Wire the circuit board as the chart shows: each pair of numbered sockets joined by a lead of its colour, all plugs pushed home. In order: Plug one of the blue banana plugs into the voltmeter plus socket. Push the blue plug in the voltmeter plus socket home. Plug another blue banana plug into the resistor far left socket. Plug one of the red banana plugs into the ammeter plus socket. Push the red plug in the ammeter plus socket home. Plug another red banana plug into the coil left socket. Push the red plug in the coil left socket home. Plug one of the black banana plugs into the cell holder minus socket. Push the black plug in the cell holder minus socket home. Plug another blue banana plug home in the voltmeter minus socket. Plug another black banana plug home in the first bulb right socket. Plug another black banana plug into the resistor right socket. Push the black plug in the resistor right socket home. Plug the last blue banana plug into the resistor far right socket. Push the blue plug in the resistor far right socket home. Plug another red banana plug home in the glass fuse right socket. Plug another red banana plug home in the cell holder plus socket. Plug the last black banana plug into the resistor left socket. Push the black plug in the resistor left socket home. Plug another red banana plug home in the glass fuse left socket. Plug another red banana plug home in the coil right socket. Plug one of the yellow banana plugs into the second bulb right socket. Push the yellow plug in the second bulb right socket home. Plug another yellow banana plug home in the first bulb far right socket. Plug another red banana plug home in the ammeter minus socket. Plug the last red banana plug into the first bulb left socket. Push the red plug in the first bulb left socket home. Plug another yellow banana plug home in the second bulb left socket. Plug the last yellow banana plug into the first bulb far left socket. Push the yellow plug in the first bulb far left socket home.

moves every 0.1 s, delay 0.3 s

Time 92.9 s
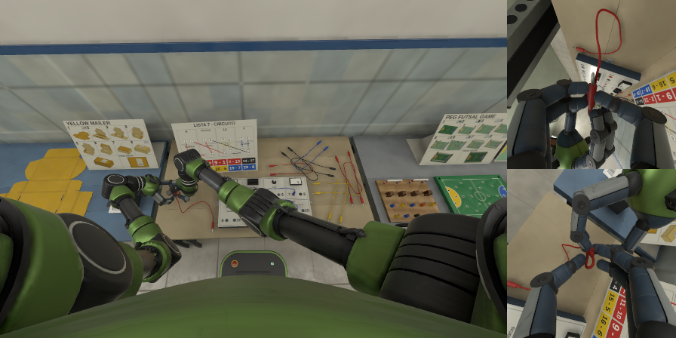C562 R416706328440580505449457575014t500484645i512516646m488514646e506633286 L412711326573565480501528596006t500512629i512489630m488489629e431655260 E500562

Rt500515493i500489496m500489496
Rt500521490i500484494m500485494 Li500503499m500503499
Rt500513494i500488496m500492497 Lt500498499i500501500m500501500
Lt500501500i500499500m500499501
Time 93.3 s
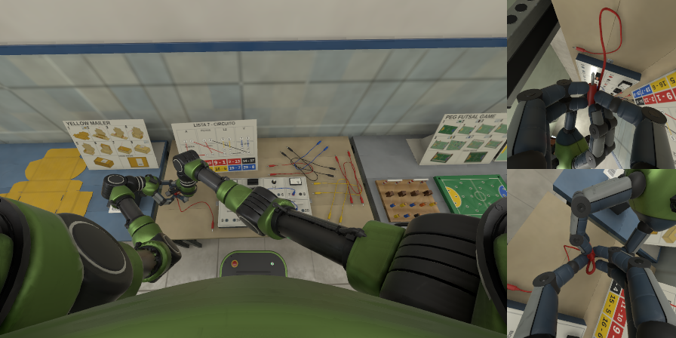C562 R415707328440580505450457575006t500489644i512513646m488510645e504631287 L412711326573565480501528596006t500512629i512489630m488489629e431655260 E500562

Lt500502500i500498500m500497501
Rm500499500 Lt500503499i500496499m500496500
Rt500509496 Lt500504499i500495499m500495500
Rt500504499i500491498m500503502 Lt500506500i500495500m500494500
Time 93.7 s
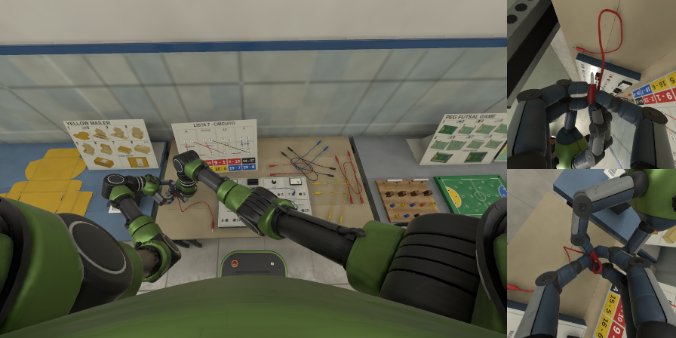C562 R415707328440580505449457575000t500493643i512514646m488502642e505631287 L412711326574565480501528596008t500514629i512488630m488489629e431655260 E500562

Rt500500501i500494498m500505502 Lt500506501i500496501m500496501
Rt500502500i500493498m500504502 Lt500503501m500497501
Rt500508497i500489496m500498499
R501499499t500511495i500487495m500495498 L499500499t500499500
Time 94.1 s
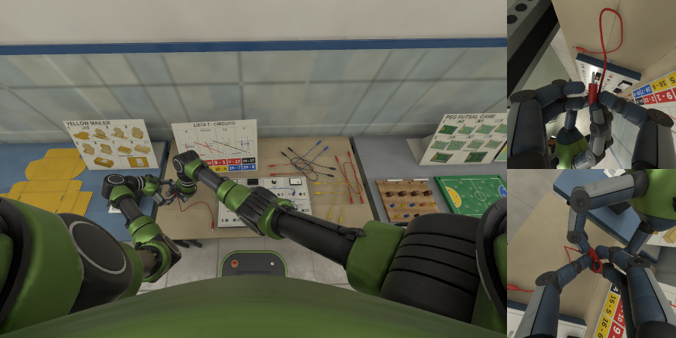C562 R415707328440580505449457575000t500492643i512514647m488504644e504631287 L412711326573565480501528596019t500519629i512483629m488483630e431655260 E500562

R503497500500499500500 L495497500
R506496501t500510495m500496499 L490494501t500496500i500503500m500503500
R515497503502496499500 L486492502t500498499i500501500m500501500
R525499506505492497500 L484491502t500497500i500503500m500503500
